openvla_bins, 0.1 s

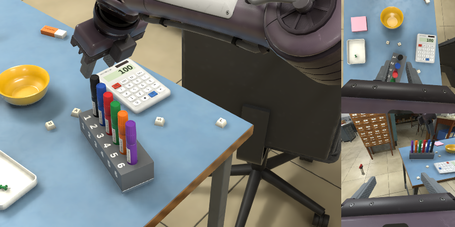R 290 -149 987, -67 70 -23, -68 -47 57, 110. L -123 -84 930, -31 45 84, 74 -45 51, 38. Camera 752, 1 -74 -67

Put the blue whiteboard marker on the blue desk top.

128 128 128 128 128 128 255 128 137 136 128 128 128 88
